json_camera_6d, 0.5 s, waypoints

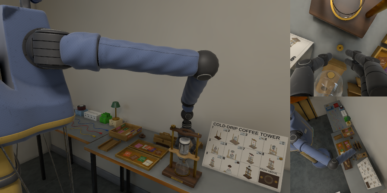R 270 364 1257, 3 96 29, -97 -4 24, 36, tips 0 -30 177, 15 29 178, -15 29 178. Base. Camera 735, 2 -97 -25
{"arm": {"position": [0.270, 0.364, 1.257], "rotation": [-0.247, 0.283, -0.927, -0.969, -0.043, 0.245], "gripper": 0.036, "thumb": [0.000, -0.030, 0.177], "index": [0.015, 0.029, 0.178], "middle": [-0.015, 0.029, 0.178]}, "base": [0.000, 0.000, 0.000]}

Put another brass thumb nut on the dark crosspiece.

{"arm": {"position": [0.267, 0.420, 1.261], "rotation": [-0.188, 0.245, -0.951, -0.982, -0.064, 0.177], "gripper": 0.037, "thumb": [0.000, -0.030, 0.177], "index": [0.015, 0.029, 0.178], "middle": [-0.015, 0.029, 0.178]}, "base": [0.000, 0.000, 0.000]}
